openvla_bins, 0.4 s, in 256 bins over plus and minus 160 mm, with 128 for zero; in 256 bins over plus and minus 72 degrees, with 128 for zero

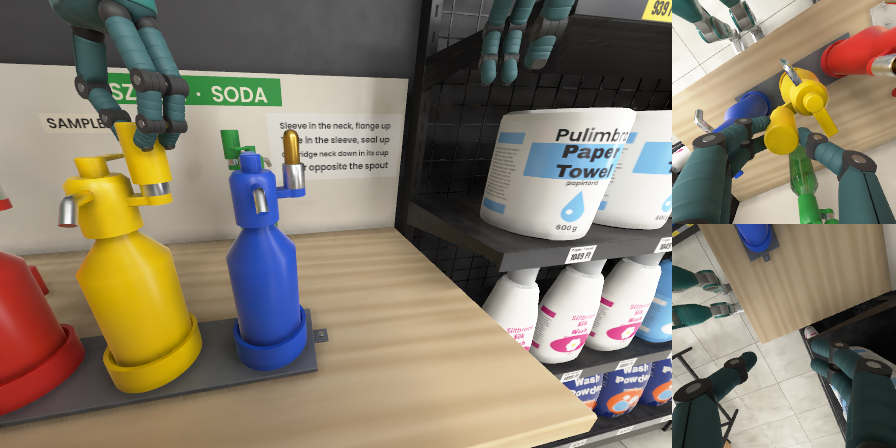R 190 -172 252, -1 93 37, 17 -36 92, 59, tips 0 -39 145, 12 38 147, -12 37 147. L -198 -91 242, 0 93 37, -94 -13 33, 25, tips 0 21 144, 12 -22 146, -12 -21 146. Base. Camera 301, 0 -93 -37

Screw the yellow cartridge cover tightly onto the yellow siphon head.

128 128 128 128 128 128 121 128 128 128 128 128 128 128 128 128 128 130 129 128 198 156 20 128 128 128 128 128 128 128 127 129 128 128 128
